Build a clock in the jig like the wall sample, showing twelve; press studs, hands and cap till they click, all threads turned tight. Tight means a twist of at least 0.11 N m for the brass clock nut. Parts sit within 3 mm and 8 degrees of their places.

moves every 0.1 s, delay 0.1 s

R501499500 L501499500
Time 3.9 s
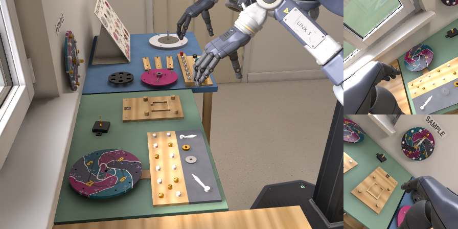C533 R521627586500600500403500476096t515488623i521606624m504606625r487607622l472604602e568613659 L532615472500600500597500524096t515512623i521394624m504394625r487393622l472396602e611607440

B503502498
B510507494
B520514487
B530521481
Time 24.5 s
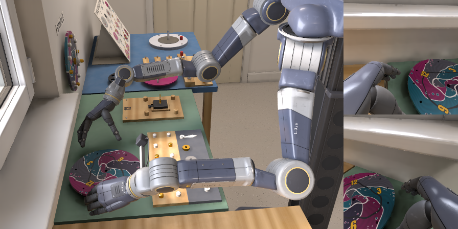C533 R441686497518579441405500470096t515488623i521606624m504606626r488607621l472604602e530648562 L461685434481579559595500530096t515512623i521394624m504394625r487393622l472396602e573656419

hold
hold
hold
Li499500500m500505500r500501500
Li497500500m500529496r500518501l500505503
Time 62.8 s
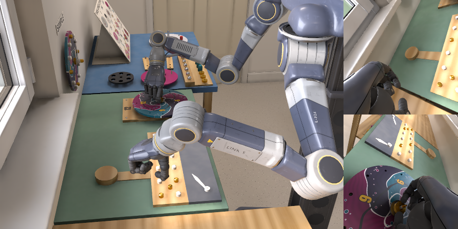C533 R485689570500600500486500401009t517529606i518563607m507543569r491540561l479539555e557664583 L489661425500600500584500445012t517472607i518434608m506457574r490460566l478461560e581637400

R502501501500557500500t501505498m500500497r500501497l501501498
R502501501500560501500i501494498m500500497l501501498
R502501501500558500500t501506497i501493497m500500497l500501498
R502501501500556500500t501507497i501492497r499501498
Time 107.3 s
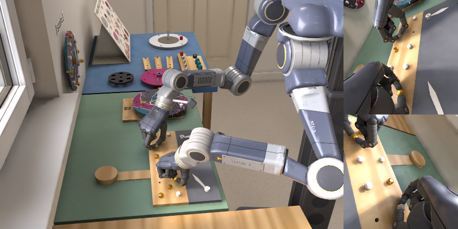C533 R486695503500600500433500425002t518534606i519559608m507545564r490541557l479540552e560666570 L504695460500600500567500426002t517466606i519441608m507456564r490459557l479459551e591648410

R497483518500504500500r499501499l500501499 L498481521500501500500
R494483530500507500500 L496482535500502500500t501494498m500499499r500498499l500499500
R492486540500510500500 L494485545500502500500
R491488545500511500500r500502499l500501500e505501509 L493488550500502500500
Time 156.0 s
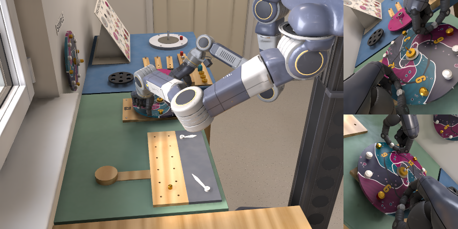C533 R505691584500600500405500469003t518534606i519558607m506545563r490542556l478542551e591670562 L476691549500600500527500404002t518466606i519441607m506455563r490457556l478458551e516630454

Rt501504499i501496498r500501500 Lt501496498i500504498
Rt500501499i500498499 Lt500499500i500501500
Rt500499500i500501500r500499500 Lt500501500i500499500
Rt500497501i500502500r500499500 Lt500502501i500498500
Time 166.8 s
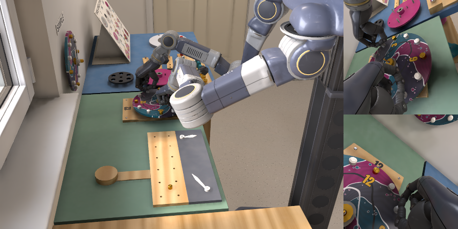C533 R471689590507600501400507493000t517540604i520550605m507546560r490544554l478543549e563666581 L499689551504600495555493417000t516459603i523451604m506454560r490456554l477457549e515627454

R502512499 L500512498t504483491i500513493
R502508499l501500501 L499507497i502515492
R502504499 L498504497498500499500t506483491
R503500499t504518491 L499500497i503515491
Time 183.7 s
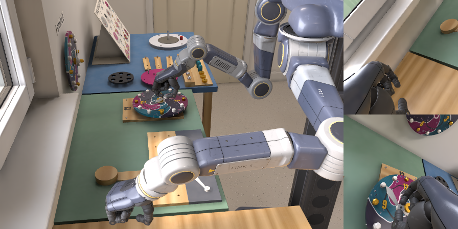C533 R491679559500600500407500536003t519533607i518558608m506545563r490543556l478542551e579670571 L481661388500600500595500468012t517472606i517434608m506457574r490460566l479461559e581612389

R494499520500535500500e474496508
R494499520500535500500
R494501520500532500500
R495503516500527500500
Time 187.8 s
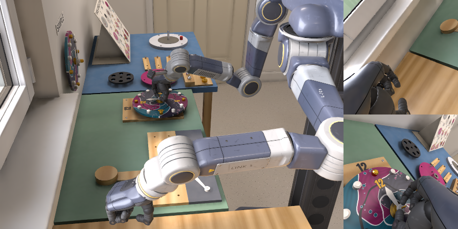C533 R486688570498600501444498583003t518533606i518558608m506545563r490543556l478542551e570669572 L481661388501600500595500468012t517472606i517434608m506457574r490460566l479461559e581612389

Rt501498500i501502499
Rt500496500i500503499
Rt500496499i500504499
Rt499493501i499507500m500499505r500498504l501498502
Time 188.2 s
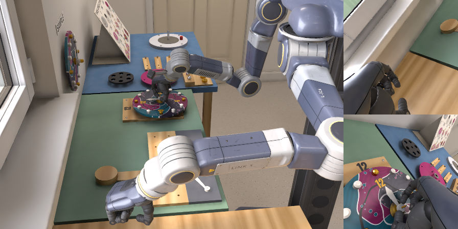C533 R486688570499600501444498583009t518530606i519562607m506545563r490543556l478542551e570669572 L481661388500600500595500468012t517472606i517434608m506457574r490460566l479461559e581611389

Rt499496500i499506501m500498507r500499504l501497504
Rm500498508r500498507l500499504
Rm500500506l500499503
Ri499501500m500501504r500500504
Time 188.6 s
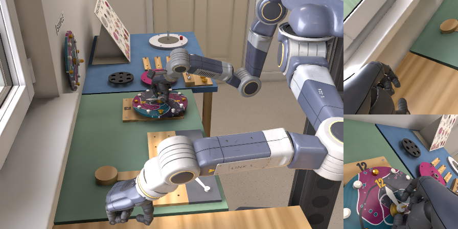C533 R486688570499600501444499583014t517526606i518567608m506543572r490541563l478540555e570669572 L481661388500600500595500468012t517472606i517434608m506457574r490460566l479461559e581611389

Rr500500502l500500502
Rr500500502l500500502
Rm500500501
Rr500500502l501500502
R501499501
R501493501
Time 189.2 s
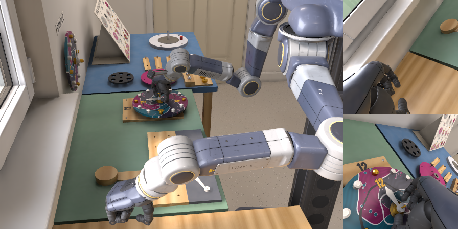C533 R486688570499600501444499583015t517526606i517568608m506544574r490541566l479539558e570669572 L481661388500600501595500468012t517472606i517434608m506457574r490460566l479461559e581611389

R501487500l500500501
R503482493500498500500
R506481484500494500500t500502500i500498500
R510485469500489500500t500503500i500497499m500500499r500500499
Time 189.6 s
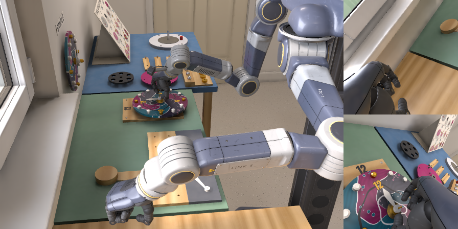C533 R487682568499600501443498582015t517526606i517568608m506544574r490541566l479539559e568668572 L481661388501600500595500468012t517472606i517434608m506457574r490460566l479461559e581611389

R514492457500485500500t500502500i500498500m499500500
R516496451500483500500t500503499i500497499m500500499l500500499
R516497450499483500500t500500501i500500501m500500501l501500500
R516499450499483500500t500502499i500497499m500500499
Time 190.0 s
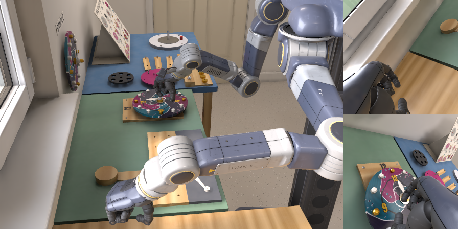C533 R493679549498600501426498567010t517529605i518565607m506543574r490541566l479539559e569669570 L481661388500600501595500468012t517472606i517434608m506457574r490460566l479461559e581611389

R516500450500483499500t500499501i500501501m500500501l500500501
R516500450500483499500e489498497
R516500450499483500500e487497496
R516501451499483500500
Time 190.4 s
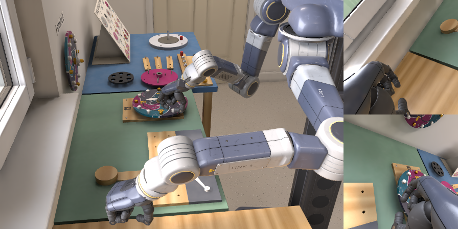C533 R501679527499600501411498546011t517529606i518566608m506543574r490541566l479539560e565668568 L481661388501600500595500468012t517472606i517434608m506457574r490460566l479461559e581611389

R516501450499483500500
R516501450500483500500
R516502450500483499500
R516503450499483499500
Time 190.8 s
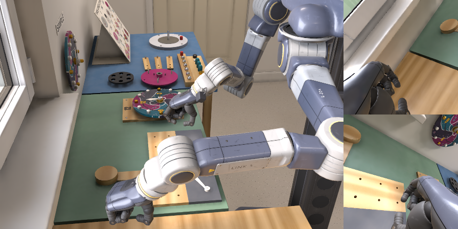C533 R508679505499600501402499522011t517528607i518566608m506543574r490541566l479539560e559666563 L481661388500600500595500468012t517472606i517434608m506457574r490460566l479461559e581611389

R516503451499483500500
R516503451499483500500
R516503450499483500500
R516505450500483500500
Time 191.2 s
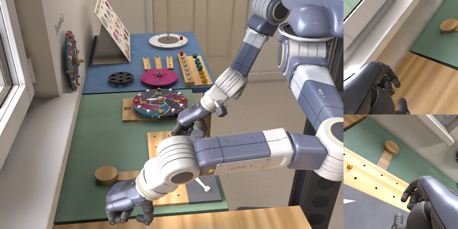C533 R516681483499600500400499496011t517528607i518566608m506543574r490541566l479539560e553662554 L481661388500600500595500468012t517472606i517434608m506457574r490460566l479461559e581611389

R516506451500483500500e485487477
R515507451499483500500
R514509453499484500500
R512512462499487499500
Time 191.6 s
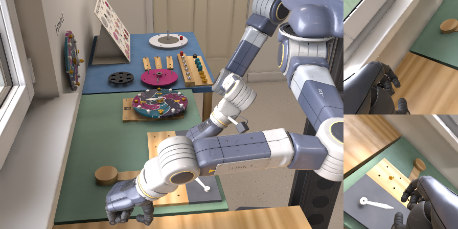C533 R523684461499600501404500471011t517528607i518566608m506543574r490541566l479539560e548657543 L481661388501600500595500468012t517472606i517434608m506457574r490460566l479461559e581611389

R509514473499490500500
R505513486499494500500
R502511497
R500506502
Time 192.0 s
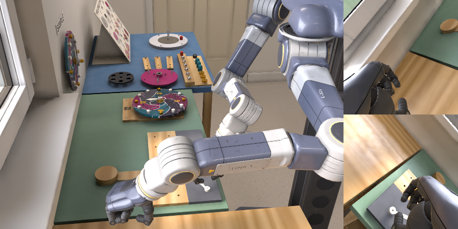C533 R527690451500600501409500459011t517528607i518566608m506543574r490541566l479539560e548656540 L481661388500600501595500468012t517472606i517434608m506457574r490460566l479461559e581611389

hold
hold
hold
R501504500500501500500
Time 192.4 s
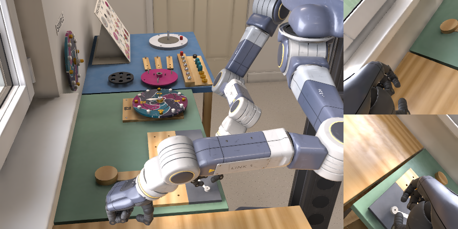C533 R527691451500600500409500459011t517528607i518566608m506543574r490541566l479539560e549656540 L481661388500600500595500468012t517472606i517434608m506457574r490460566l479461559e581611389

R501510500
R501512501
R502511501
R501510501
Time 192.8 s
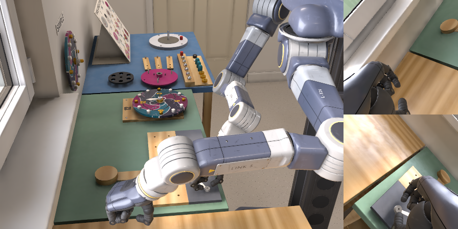C533 R527696451500600500408500460011t517528607i518566608m506543574r490541566l479539560e550657540 L481661388501600501595500468012t517472606i517434608m506457574r490460566l479461559e581611389

R501507500
R501503501
hold
hold
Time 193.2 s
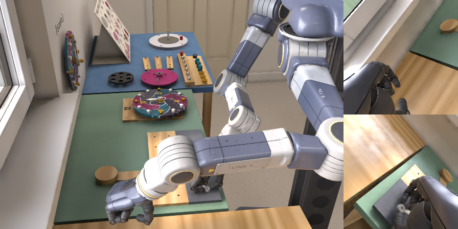C533 R526697451500600500408500460011t517528606i518566607m506543574r490541566l479539560e550657541 L481661388500600500595500468012t517472606i517434608m506457574r490460566l479461559e581611389

Rt500504500i500496501
Rt500505500
Ri500495500
Ri500495500
hold
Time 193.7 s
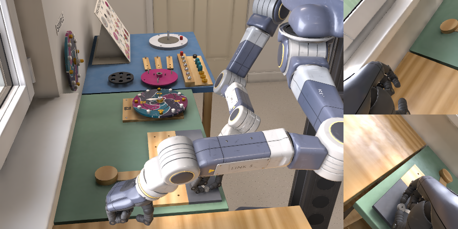C533 R526697451500600500408500460005t517533607i518561607m506543574r490541566l479539560e550657541 L481661388501600501595500468012t517472606i517434608m506457574r490460566l479461559e581611389

Rt500497500i500499500
Rt500500499i500498499m500500499r500500499l500500499
Rt501503498i501496498m500500497r500500497l501500497
Rt501504498i501495498
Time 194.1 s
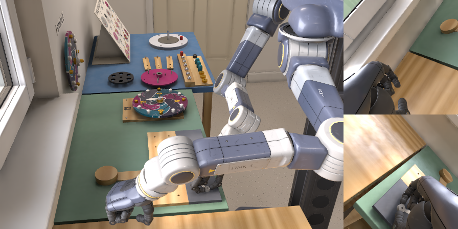C533 R526698451500600500408500460004t517532606i518560607m506543573r490541564l479539559e550657541 L481661388500600501595500468012t517472606i517434608m506457574r490460566l479461559e581611389

Rt501505498i501494498m500500497r500500497l501500497
Rm500500497r500500497l501500498
Rm500500497l500500498
Rt501505498m500500497r500500497l500500498
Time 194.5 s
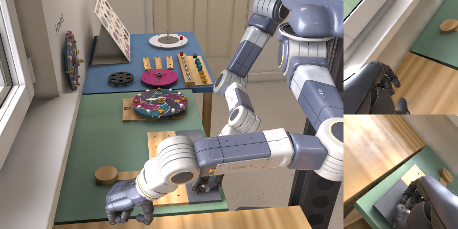C533 R527698451500600500408500460003t518533606i518559607m506543569r491540561l479539555e550657541 L481661388500600500595500468012t517472606i517434608m506457574r490460566l479461559e581611389

Rt500506497i501493497m500500497l500500498
R501500501t501509496i502490496m500500497r499500497l500501498
R501498501t501510495m500500497r499501498l500501498
R501494501i502489495m500500497l500501498
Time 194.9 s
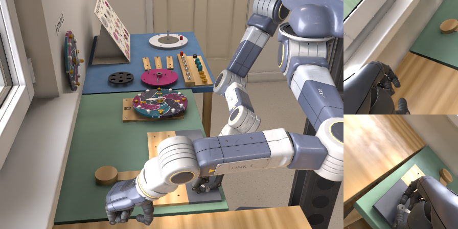C533 R527697451500600500408500460003t517533606i519559608m506544565r490541558l479540553e550657541 L481661388501600500595500468012t517472606i517434608m506457574r490460566l479461559e581611389

R501489503m500501498r500501499
R498483511500497500500
R494481522500494500500t502511495m500501499r500501499l500501499
R490482535500491500500e500510532
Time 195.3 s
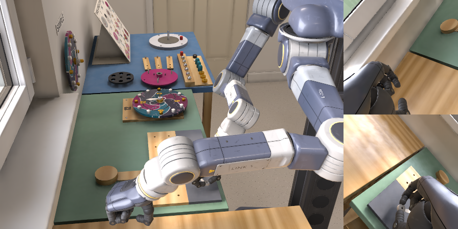C533 R525691455500600500410500456003t517533606i518559608m506545563r490542557l478541551e549658545 L481661388500600501595500468012t517472606i517434608m506457574r490460566l479461559e581611389

R488485544500489500500e506513541
R487488549500487500500
R486490549500486500500
R486491549500487500500
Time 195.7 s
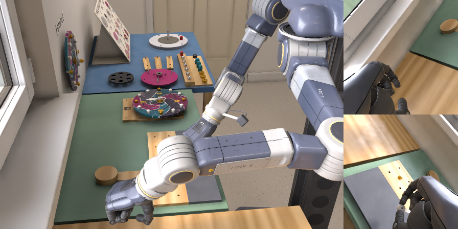C533 R518686475500600500420500440004t517533607i518559608m506545563r490542556l478542551e555664563 L481661388500600500595500468012t517472606i517434608m506457574r490460566l479461559e581611389

R486492550501487500500
R485493550501486500500
R485494550501486500500
R485494550501486500500
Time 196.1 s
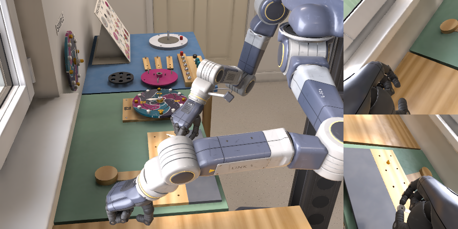C533 R511683496500600500433500426004t517533607i518559608m506545563r490542556l478542551e567668572 L481661388500600501595500468012t517472606i517434608m506457574r490460566l479461559e581611389

R486495550500486500500
R486495550500486500500
R486496550501486500500
R485496551501486501500
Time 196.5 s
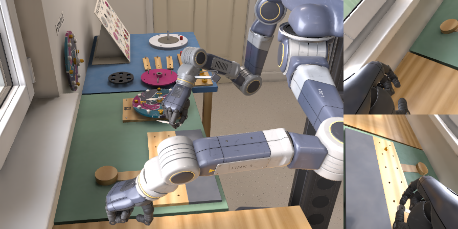C533 R503680518500600500450500414004t517533607i518559608m506545563r490542556l478542551e570669576 L481661388500600501595500468012t517472606i517434608m506457574r490460566l479461559e581611389

R485496551500487500500e488495517
R485497550500487500500
R486497550501486500500
R486497550501486500500
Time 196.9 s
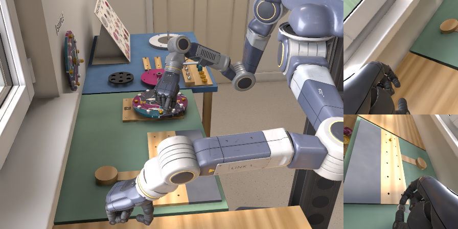C533 R496679539500600500468500405004t517533607i518559608m506545563r490542556l478542551e565666583 L481661388500600500595500468012t517472606i517434608m506457574r490460566l479461559e581611389

R485497550500486500500
R485498550500487500500
R486499549500487500500
R488501542501489500500
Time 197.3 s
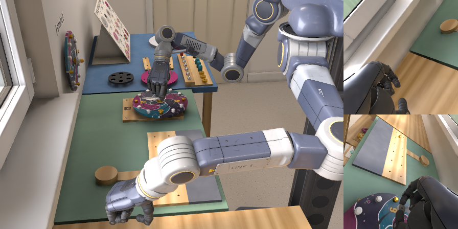C533 R488678560500600500488500401004t517533607i518559608m506545563r490542556l478542551e556660592 L481661388500600501595500468012t517472606i517434608m506457574r490460566l479461559e581611389

R491503532501491500500
R496506518500495500500
R500508506
R501506500
